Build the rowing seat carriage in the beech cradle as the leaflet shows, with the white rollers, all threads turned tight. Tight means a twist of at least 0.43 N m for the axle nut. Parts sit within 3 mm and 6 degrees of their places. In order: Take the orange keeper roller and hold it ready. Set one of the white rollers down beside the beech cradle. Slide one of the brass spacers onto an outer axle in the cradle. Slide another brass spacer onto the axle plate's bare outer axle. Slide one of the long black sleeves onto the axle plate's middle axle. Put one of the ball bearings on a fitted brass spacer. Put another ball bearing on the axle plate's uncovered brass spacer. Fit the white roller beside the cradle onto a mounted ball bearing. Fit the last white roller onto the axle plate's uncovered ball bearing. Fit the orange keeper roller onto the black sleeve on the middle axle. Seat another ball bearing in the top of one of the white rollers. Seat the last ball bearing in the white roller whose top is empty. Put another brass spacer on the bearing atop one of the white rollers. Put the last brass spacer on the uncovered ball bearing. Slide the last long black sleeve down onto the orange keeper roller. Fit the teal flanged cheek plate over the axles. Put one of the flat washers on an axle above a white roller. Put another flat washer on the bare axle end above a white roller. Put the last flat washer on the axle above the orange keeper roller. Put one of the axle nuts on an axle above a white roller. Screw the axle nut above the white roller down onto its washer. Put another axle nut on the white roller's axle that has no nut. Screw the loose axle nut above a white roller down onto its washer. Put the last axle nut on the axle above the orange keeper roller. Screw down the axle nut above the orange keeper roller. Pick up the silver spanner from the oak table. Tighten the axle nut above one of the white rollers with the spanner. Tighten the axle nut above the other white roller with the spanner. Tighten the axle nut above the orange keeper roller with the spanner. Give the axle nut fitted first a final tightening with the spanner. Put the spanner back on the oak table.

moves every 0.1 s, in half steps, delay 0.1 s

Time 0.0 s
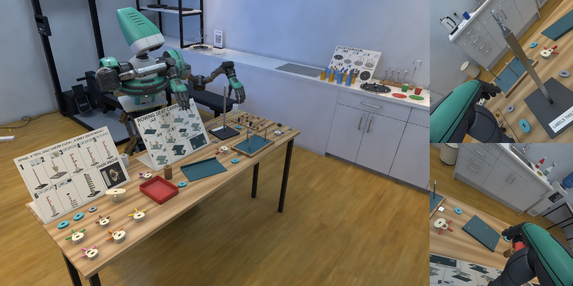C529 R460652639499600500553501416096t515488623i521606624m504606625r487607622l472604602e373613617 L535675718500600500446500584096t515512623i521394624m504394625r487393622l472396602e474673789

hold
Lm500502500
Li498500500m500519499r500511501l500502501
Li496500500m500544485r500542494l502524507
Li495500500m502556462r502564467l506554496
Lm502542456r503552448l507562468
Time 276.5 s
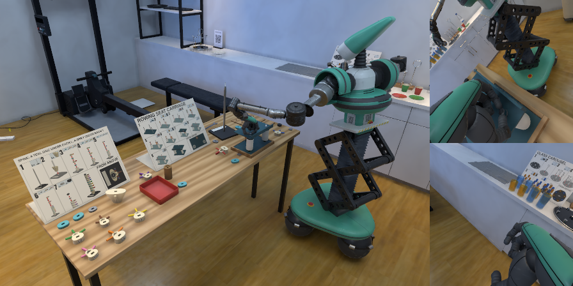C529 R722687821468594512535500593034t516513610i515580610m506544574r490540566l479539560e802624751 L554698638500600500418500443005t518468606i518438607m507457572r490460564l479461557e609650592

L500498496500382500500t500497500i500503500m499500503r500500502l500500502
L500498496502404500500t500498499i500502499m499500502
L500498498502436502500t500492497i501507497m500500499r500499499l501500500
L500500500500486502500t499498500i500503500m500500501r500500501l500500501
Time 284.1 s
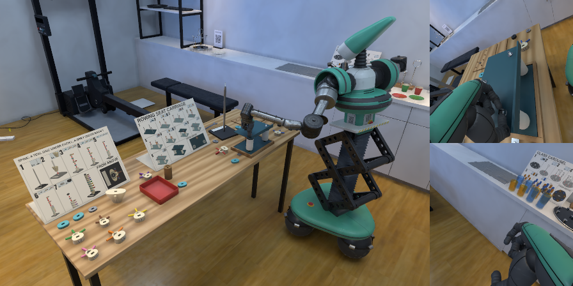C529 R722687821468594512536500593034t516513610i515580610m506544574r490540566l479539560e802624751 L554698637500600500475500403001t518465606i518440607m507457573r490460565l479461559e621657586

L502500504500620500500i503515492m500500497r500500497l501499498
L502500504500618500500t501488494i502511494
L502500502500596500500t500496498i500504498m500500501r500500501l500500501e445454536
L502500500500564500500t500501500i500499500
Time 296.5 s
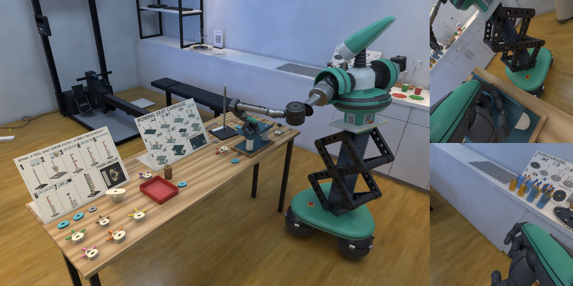C529 R722687821468594512535500593034t516513610i515580610m506544574r490540566l479539560e802624751 L555698638500600501404500473001t517465606i519441607m507457571r491460563l479461557e602645596

L498500500500444500500t500503501i499497500e525516479
L498500498500408500500t500502500i499497500
L500500496500386500500t500502500i499497500m500500501r500500501
L500500496500378500500m500500502r500500502l500500501
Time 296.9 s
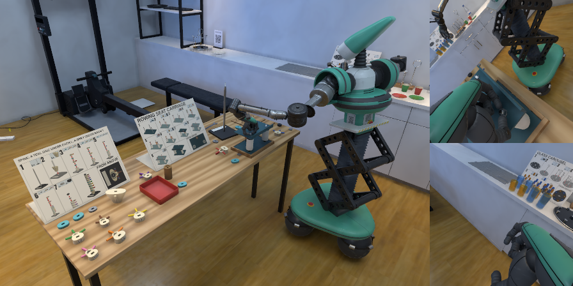C529 R722687821468594512535500593034t516513610i515580610m506544574r490540566l479539560e802624751 L555698638499600500425500434006t517468606i518438607m507457572r491460563l479461558e611651590

L500498496500402500500t500501501e577538463
L500498498502448500500t500501501l500500501
hold
L498500502i500499500
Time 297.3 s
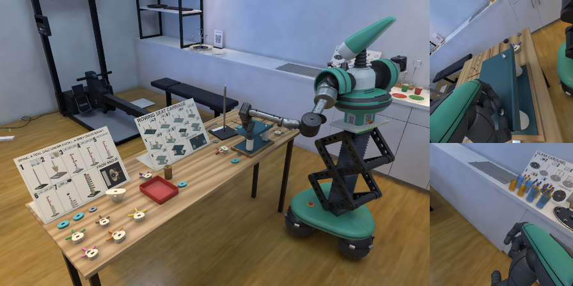C529 R722687821468594512536500593034t516513610i515580610m506544574r490540566l479539560e802624751 L555698637500600500471500404008t517470606i518437607m507457573r491460565l479461559e621656586

Lr499500501
L500500500500490500500t500495500i500504501m500499501
L500502500498470500500
Li500505500
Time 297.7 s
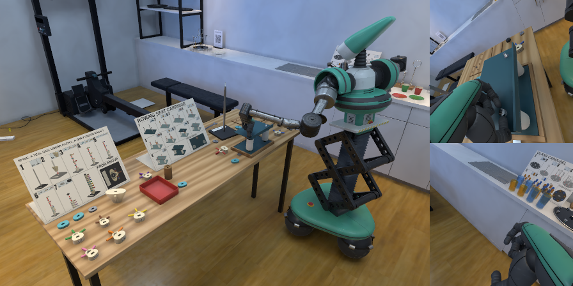C529 R722687821468594512535500593034t516513610i515580610m506544574r490540566l479539560e802624751 L554698638500600500476500403006t517468607i518438608m507457574r490460566l479461559e623657585

L500500500500510500500
L500500502500554500500t501498498i501505497m500500499r500500499
L498500504500592500500t501491494i502511493m500500497r500500497l500500498
L500500504500614500500t502484490i504516490l501500497e411448541
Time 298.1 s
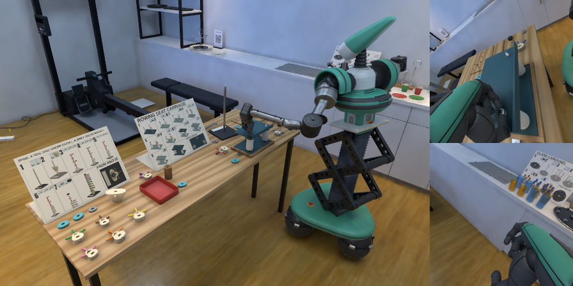C529 R722687821468594512536500593034t516513610i515580610m506544574r490540566l479539560e802624751 L554698638500600500460499408002t518466606i518441607m507456574r490460566l479461559e616654588

L500498502500622500500t502486492i503514492m500500497r500500497
L502498502500608498500t500493496i501507496m500500499r500500499l501500500
L500498500500582498500t500501500i500501500m500500502r500500502l500500502
L500498500i500499500m500500502r500500502
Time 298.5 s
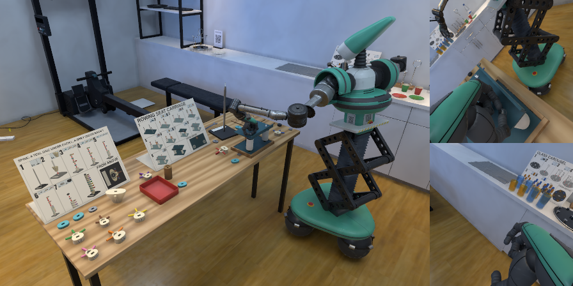C529 R722687821468594512535500593034t516513610i515580610m506544574r490540566l479539560e802624751 L555698638500600500407500463001t518465606i518441607m507456571r490460563l479461557e602645596

L500498500500492500500t500503501i500498500
L498500498500446500500t500503500i500498499e525516479
L498500498500408500500t500503501i500498500
L498500496498386500500t500502500i500497500m500500501
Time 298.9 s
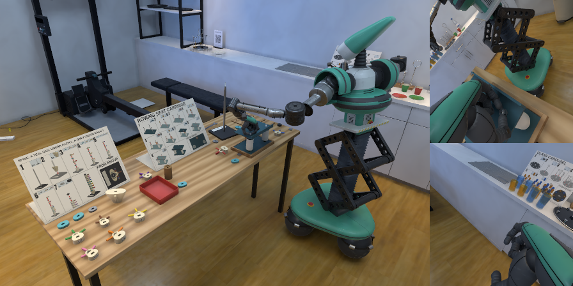C529 R722687821468594512535500593034t516513610i515580610m506544574r490540566l479539560e802624751 L554698638500600500413500451005t518468606i518439607m507456573r490460565l479461559e606648593

L500500496500376500500e588554453
L500500496500390500500t500496500i500502501m499500501r500499501l500500501
L500498498500418502500t500494498i500505498m499500500r500499500l501500500
L500500500500462502500t500498500i500501500m500500501r500500501l500500501
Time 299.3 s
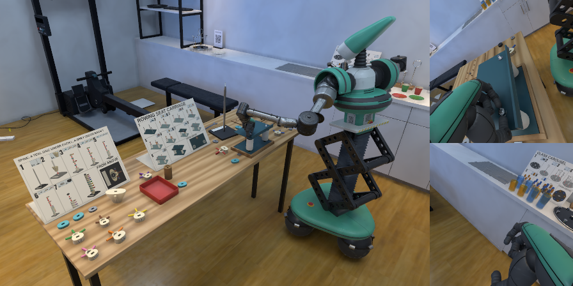C529 R722687821468594512535500593034t516513610i515580610m506544574r490540566l479539560e802624751 L554698638501600499467500406007t518469606i518437607m507456574r490460565l479461559e619656586

L500500502502508500500t500500499i500502499
L500502502502556500500t500499499i500503499m500500499r500500499l500500499
L500500504500594500500t500498499m500500498e427458529
L500500502500614500500t500497499i501503499m500500497r500499498l501500498
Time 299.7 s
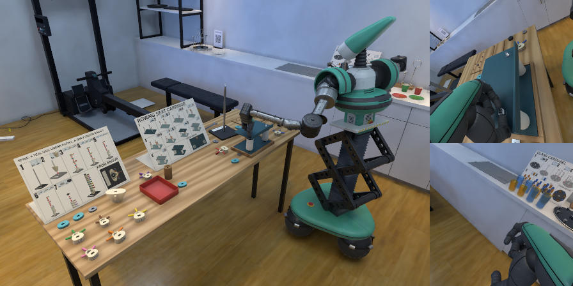C529 R722687821468594512536500593034t516513610i515580610m506544574r490540566l479539560e802624751 L554698638500600500468500405003t518466605i518440607m506456574r490460566l478461559e620656586

L502500502500622500500t500496499i501504499m500500497r500499498l501500498
L502498502500608500500t500498500i500502500m500500499r500500499l500500499
L502498500500582498500t500501500i499500500m500500502r500501501l500500501
Li500499500m500500502
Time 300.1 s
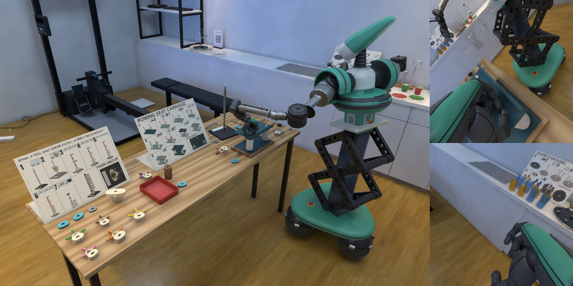C529 R722687821468594512535500593034t516513610i515580610m506544574r490540566l479539560e802624751 L555698638499600500407500463002t518466606i518441607m506456571r490459563l479461557e602645596

L498500500500492500500t500503500i500498499r500500501l500500501e500496498
L498500498498446500500t500503500i500498499e525516479
L498500498498408500500
L500502496500386500500i500498500m500500501e572550453
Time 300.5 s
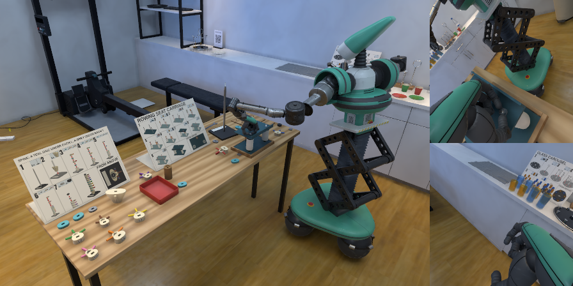C529 R722687821468594512535500593034t516513610i515580610m506544574r490540566l479539560e802624751 L554698638500600499413500451006t518468605i518439606m506456573r490460565l478461558e606648593

L500500496500378502500t500501501i500498501r500500501l500500501
L500498496500392500500t499496501i500503501m500500502
L500498498502418500500r500500501
L500500500
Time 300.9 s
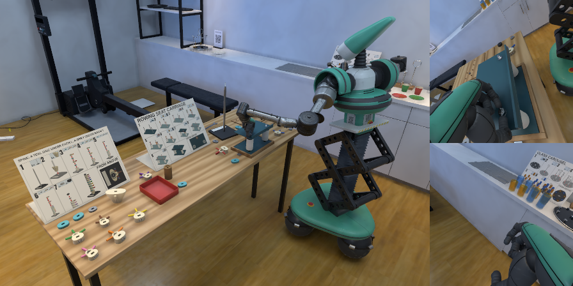C529 R722687821468594512536500593034t516513610i515580610m506544574r490540566l479539560e802624751 L554698638501600500474500404005t518468606i518439607m506456574r490460565l478461559e622657585

L500500500500508502500t500499499i500501499m500500499l501500500
L500500502500556502500t501492496i501508496m500500497r500500498l501500498e453474516
L500500504500594500500t502485491i503514491r500500497
L500500504500614500500t502483489i503516490m500500497l501500497
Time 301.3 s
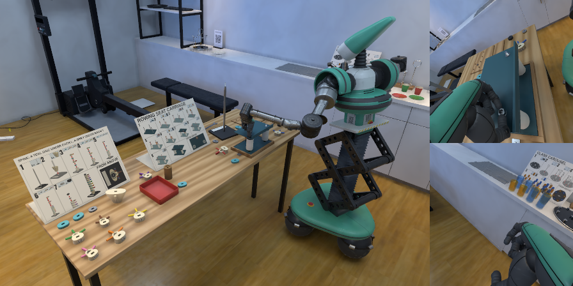C529 R722687821468594512536500593034t516513610i515580610m506544574r490540566l479539560e802624751 L554698638500600500460500408002t517466606i518441607m507456573r490460565l479461558e615654588

L502500502500622500500t502483490i503516491m500500497r500500497e416444547
L502500502500608498500t501491496i501509496m500500499r500500499l500500499
L502500502500582498500t501501500i498500500m500500502r500500501l500500501
L500500500t502502500i499499500m500500502
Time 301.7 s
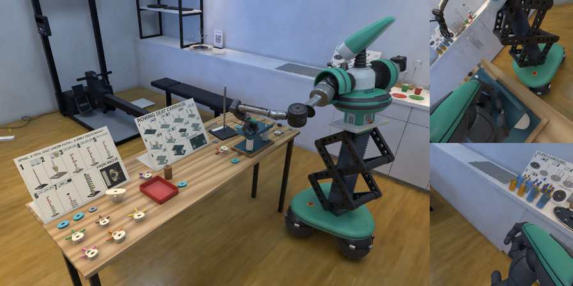C529 R722687821468594512535500593034t516513610i515580610m506544574r490540566l479539560e802624751 L555698638500600500407500463001t516465606i519441607m507456570r490460562l479461556e602644596

L500500500500492500500t501503501i500497500
L498500498498446500500t500503500i500497500
L498500498498408500500e551538464
L500502496500386500500t500502500i499498500m500500501r500500501l500500501
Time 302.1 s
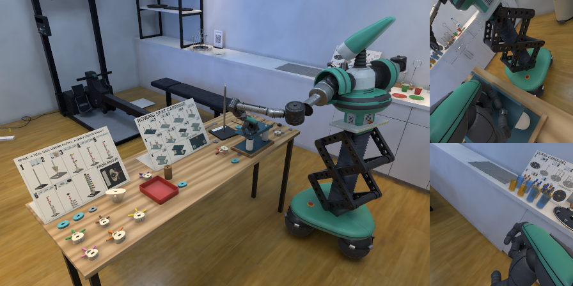C529 R722687821468594512535500593034t516513610i515580610m506544574r490540566l479539560e802624751 L554698638500600499413500451005t518468606i518438607m507456572r490460564l479461557e606648593

L500500496500378500500m500500502r500500502l500500502
L500498496500392502500t500496501i500504501m500500502r500500502e585542459
L500498498500418502500t501495498i501504498
Lt500499500i500501500
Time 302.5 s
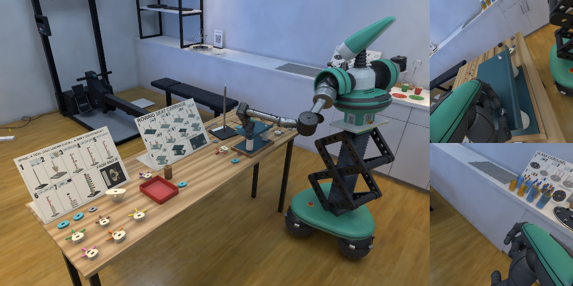C529 R722687821468594512536500593034t516513610i515580610m506544574r490540566l479539560e802624751 L554698638500600499474499404005t517467607i518439608m507456573r490460565l479461559e622657585

L500500500502508500500t500500499i500502499
L500500502502556500500t500494497i501507497m500500498r500499498l500500499
L500500504500594500500m500500497r500500497l500500497
L500500504500616500500i501507497m500500497e413448541
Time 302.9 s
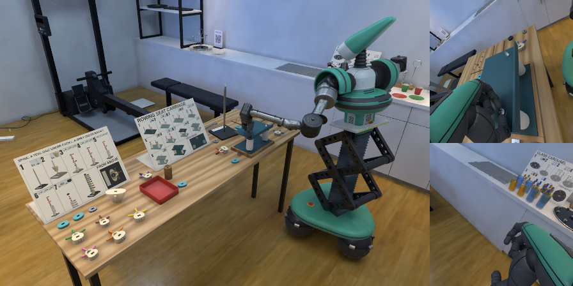C529 R722687821468594512536500593034t516513610i515580610m506544574r490540566l479539560e802624751 L554698638500600500460500408002t518466605i518441607m507456573r490460565l479461559e616654588

L500500502500622500500t501493497i501508497m500500497r500500497
L502500502500608498500t500496499i500504499m500500499r500499499
L500500500500582498500t500501500i500499500m500500502r500500501l500500502
L500500500m500500502l500500502
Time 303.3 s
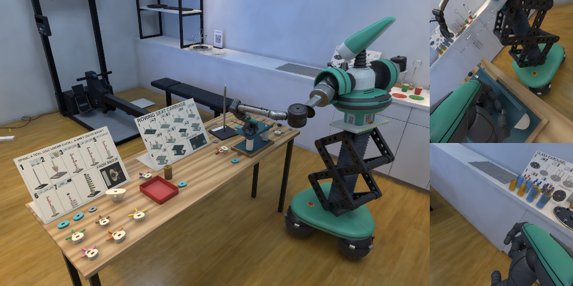C529 R722687821468594512536500593034t516513610i515580610m506544574r490540566l479539560e802624751 L555698638500600500410500457001t518465606i518441607m507456570r490460562l478461556e604647595

L500500500500492500500t500502500i500498500r500500502e502494496
L500500498500446500500t500503500i500498500
L498500496498408500500
L498502498500386500500t500502500i499498500m500500501
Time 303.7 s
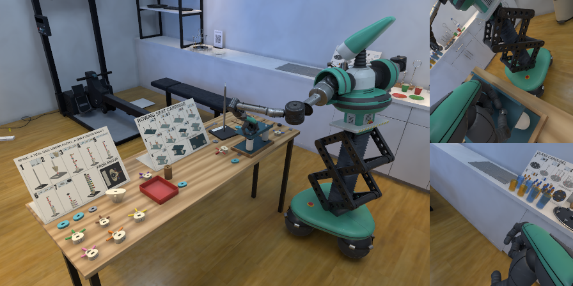C529 R722687821468594512535500593034t516513610i515580610m506544574r490540566l479539560e802624751 L554698638500600500413500451005t518468605i518439607m507456572r490459564l478461558e606648593

L500500498500378502500t500502501i499498501m500500502r500500501l500500501e588554453
L500498496500392502500t500496501i500504501m499500503r500500502l501500501
L500498496500418500500t500496501
hold
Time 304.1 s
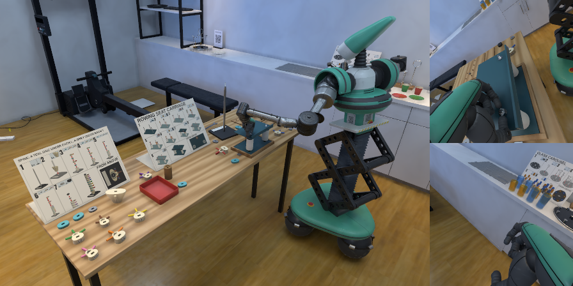C529 R722687821468594512535500593034t516513610i515580610m506544574r490540566l479539560e802624751 L554698638500600499467499406007t518469606i518438608m507457573r490459565l478461559e619656586

L500500502502508500500t500500499i500502499m500500499
L500500502500556502500t501494496i502507495m500500498r500500498l500500498
L500500502500594500500t502488493i503512492m500500497r500500497e423460531
L500500502500614500500t501487493i502512493m500500497l500500497
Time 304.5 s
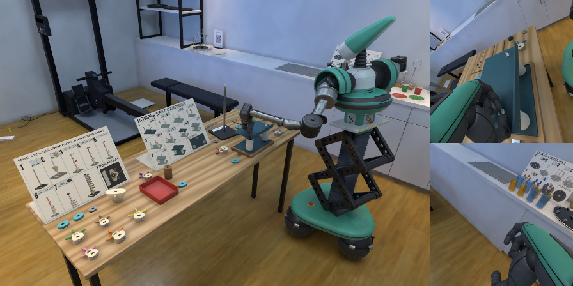C529 R722687821468594512536500593034t516513610i515580610m506544574r490540566l479539560e802624751 L554698638500600500468500405002t518466606i518441608m506457573r491459566l479461559e620656586

L502500502500622500500t502487493i502513493m500500497r499500497e418442545
L502498502500608500500t501493497i501507497m500500499r500500499l500500499
L502498500500582498500t499500500i501501500m500500502r500500501l500500501
L500500498500538498500t498501500i500500499
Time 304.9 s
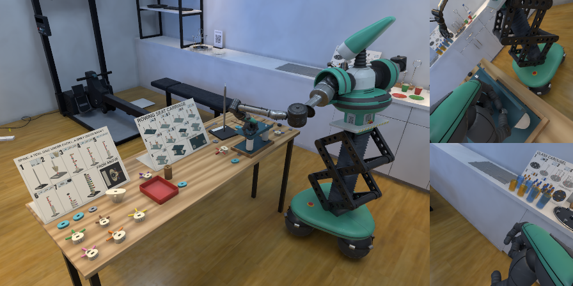C529 R722687821468594512536500593034t516513610i515580610m506544574r490540566l479539560e802624751 L555698638499600500407499464002t519465606i520441608m506457570r490460562l479461556e602645596

L500502498500492500500t499502500i500499499
L498502498498446500500t500503501i500498499r500500501
L498500498498408500500t500503500i500498500e551538464
L498500498500384500500i500498500
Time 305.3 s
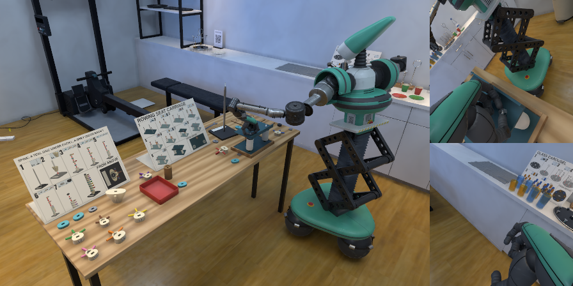C529 R722687821468594512535500593034t516513610i515580610m506544574r490540566l479539560e802624751 L554698638500600499413500451005t518468606i519439607m506457572r490460564l479461557e606648593

L500500496500376500500i500498500l500500501e588550451
L500498498502402500500i499498500m500500501r500500501
L500498498502450502500t500501500l500500502
Li499499500m500500502r500500502
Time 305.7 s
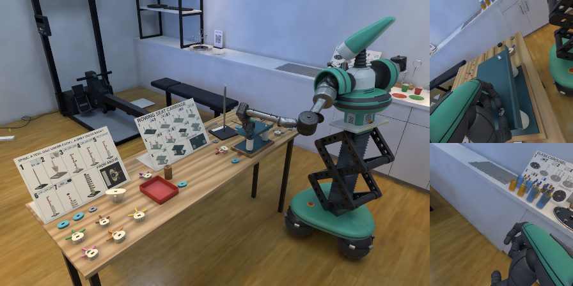C529 R722687821468594512535500593034t516513610i515580610m506544574r490540566l479539560e802624751 L554698638501600500465500406007t518469606i519437607m506457572r490460564l478461558e618655587

L498500500500498500500i499500500
hold
hold
L502498500500480502500t499495500i500505500
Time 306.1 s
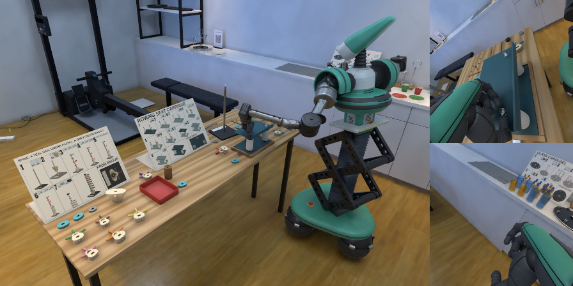C529 R722687821468594512536500593034t516513610i515580610m506544574r490540566l479539560e802624751 L554698638500600500471500404008t518470606i518436607m506457574r490460566l478461560e620656586

L502498500500466502500
L502498498500490500500
L502498500500532500500t501500500i500501500
L500500502500576500500t501500499i501503498m500500499r500500499l501500499e439468522
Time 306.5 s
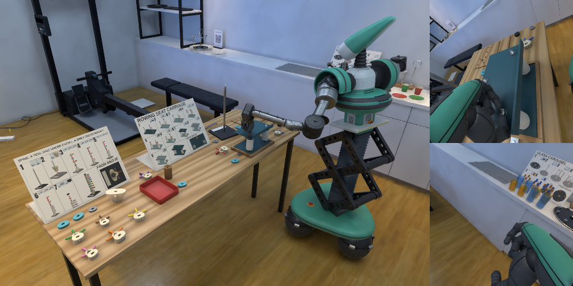C529 R722687821468594512536500593034t516513610i515580610m506544574r490540566l479539560e802624751 L554698637500600500479500402002t517466606i518440608m506457574r490460566l478461560e621657586

L500502504500604500500t501500499m500500498r500500498
L500500504500620500500t500498499i501504499m500500497l500500498
L502498502500618498500m500500499l500500499e422444547
L502498500500596498500t500499500i499500500m500500501r500500501
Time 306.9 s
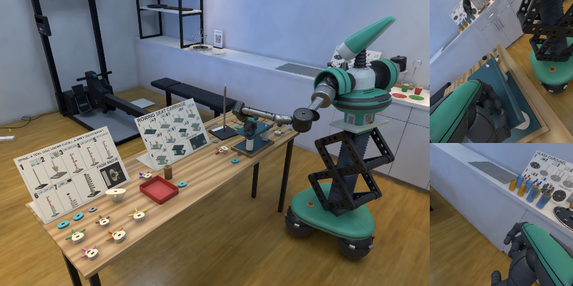C529 R722687821468594512536500593034t516513610i515580610m506544574r490540566l479539560e802624751 L554698638499600500419499441002t518466605i519441607m506457572r491460564l479461558e606647594

L502500500498562498500t500501500i500499500m500500502l500500501
L500500500500514500500t500502501i500498500
L498500498500468500500t500503501i500497500
L498500498500424500500t500502500e539528471
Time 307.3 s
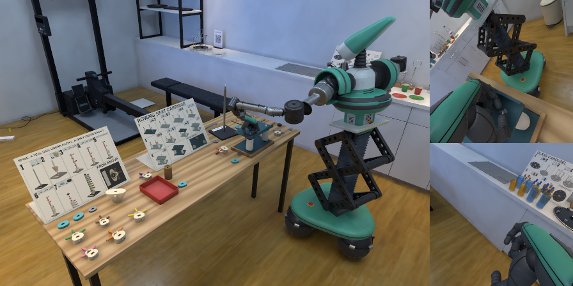C529 R722687821468594512535500593034t516513610i515580610m506544574r490540566l479539560e802624751 L555698638500600500405500469004t518467606i519439607m506457573r491460565l479461559e603645596

L500500498500394500500
L500500496500380500500t500501500i500498500
L500500496500382500500t500497501i500502501m500500501l500500501e590550455
L500498498500404500500t500498500i500502500
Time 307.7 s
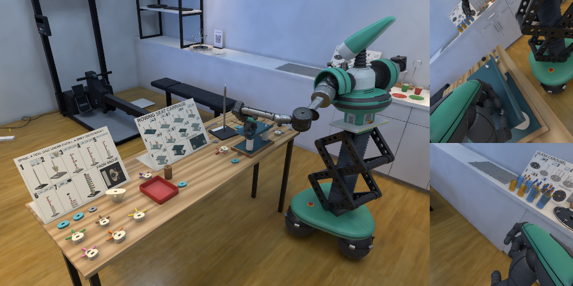C529 R722687821468594512536500593034t516513610i515580610m506544574r490540566l479539560e802624751 L554698638500600500450500414007t518469606i518437607m506457574r491460566l479461559e617655587

L500498498500436502500t500492497i501508497m500500498r499500499l500500499
L500498500500484502500t499497500i500503500m500499500r500500501l501500500
L500500502500530500500t500498499i500503499m500500499r500500499l501500499
L500502502500576500500i500503499m500500499r500500499
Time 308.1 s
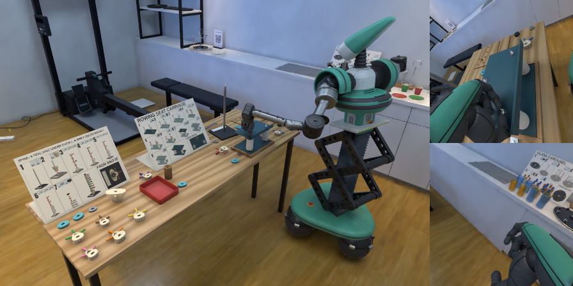C529 R722687821468594512536500593034t516513610i515580610m506544574r490540566l479539560e802624751 L554698638500600500483499401002t518466606i518440607m506457573r490460565l479461559e624657585

L500502502502606500500t501496498i501505498m500500498r500500497l500500498e417456537
L500500502502622500500t500495498m500500497l500500498
L500500502500620498500t500496499m500500498
L502500502498596498500t500499500i500501500m500500501r500500501l500500501
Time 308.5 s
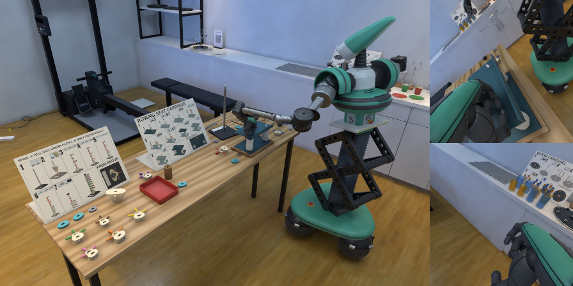C529 R722687821468594512536500593034t516513610i515580610m506544574r490540566l479539560e802624751 L555698638499600501419500441001t519465606i519441608m506457571r490460563l479461557e606648594

L502500500498562500500t500501500i500499500
L500500498500514500500t500502500i500498499e492490504
L500500498500468500500t500503501i500497499
L498502498500424500500t499503500i499497500
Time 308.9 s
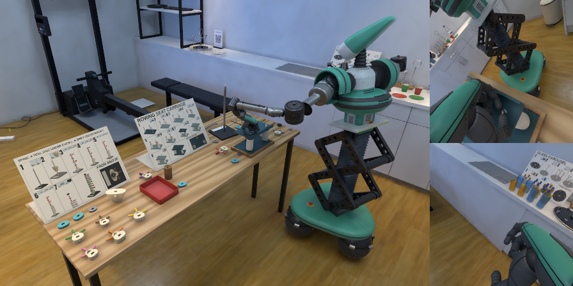C529 R722688821468594512535500593034t516513610i515580610m506544574r490540566l479539560e802624751 L555698638500600500405500469004t519467606i518439607m506457572r490460564l479461558e603645596

L498500498500394500500m500500501r500500501e563544458
L500500498500380500500l500500501
L500498496500382500500t499497500i500502500m500500502r500500502
L500498498502404502500t500496500i501505500e579536465
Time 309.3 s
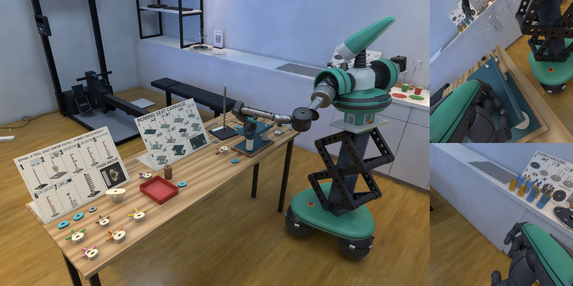C529 R722687821468594512535500593034t516513610i515580610m506544574r490540566l479539560e802624751 L554698638500600499450499413007t518469606i518437608m506457573r490460565l479461559e617655587

L500498498502436502500
L500498500500486500500t500500499i500501500
L500500502500532500500t500498499i500502498m500500499r500500498l500500499
L498502502500576500500t500497499i500503498m500500498
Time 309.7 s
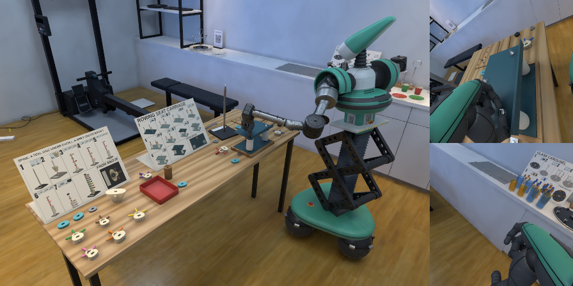C529 R722687821468594512536500593034t516513610i515580610m506544574r490540566l479539560e802624751 L554698638500600500479500402003t518466606i518440608m506457574r490460566l478461559e621656585

L500502502500606500500m500500497r500500497l501500498
L500500502500620500500t500496499i500504499m500500497r500499498e414446545
L502500502500618498500t500498499l500500499
L502498502500592498500t500499500i500501500m500500501r500500501l499500500
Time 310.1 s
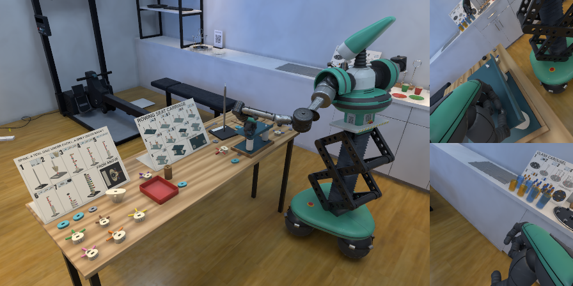C529 R722687821468594512535500593034t516513610i515580610m506544574r490540566l479539560e802624751 L554698638499600500419499441001t518465605i518441607m506457571r490460563l479461557e605647594

L502500500500560498500t500501500i500499500m500500502l499500501
Lt500502500i500498499l500500501
L500500498500504500500t500503500i500497500
Lt500503502i500497500
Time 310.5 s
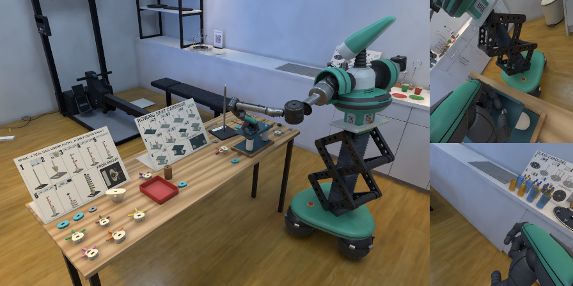C529 R722687821468594512535500593034t516513610i515580610m506544574r490540566l479539560e802624751 L555698638500600500403500474004t518467605i518439607m506457572r490460564l478461558e602644597

Lt499505501i499495500m500500501r500500501l500500501
Li499496500
Lm500500501l501500501
Li500499501m500500501r500500501
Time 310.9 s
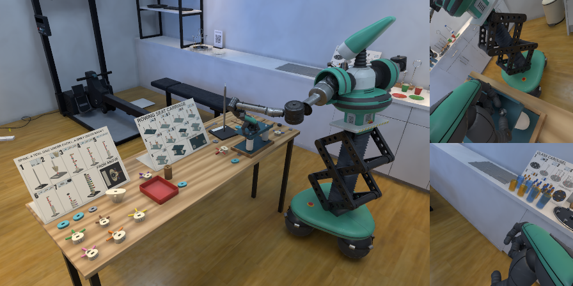C529 R722687821468594512535500593034t516513610i515580610m506544574r490540566l479539560e802624751 L555698638500600500404500473011t517472606i517434607m506457573r490460565l478461559e602645597

Lt500501500
L500498500
L500486500
L500470502t500499500i500501500
L502452508500496500500t500497499i500503499m500500499r500500499e498492498
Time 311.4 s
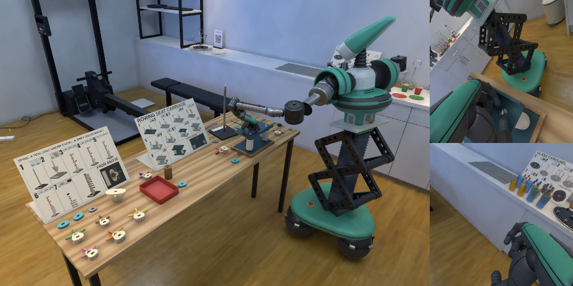C529 R722687821468594512536500593034t516513610i515580610m506544574r490540566l479539560e802624751 L555696638500600500404500473012t517473606i518434608m506457574r491460566l479461559e602644596

L507444520498488500500t500499500i500501500m500500501r499500500e504490494
L520464557498464500500e508500492
L533492597500440500500m500500501r500500501e516518489
L546506614500428500500e523528485
